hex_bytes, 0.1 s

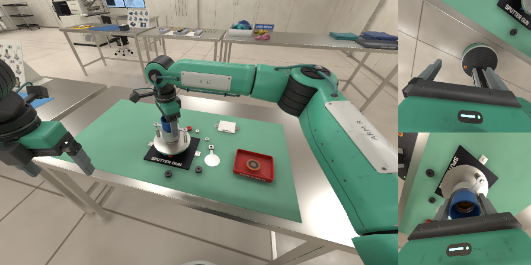R -107 379 442, 0 100 -1, -50 0 86, 69. L -306 296 199, 0 100 0, 100 0 3, 110. Camera 503, 0 68 74, 100 0 0

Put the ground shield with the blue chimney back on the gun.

7FE80381A80080080077B800800800800800800000
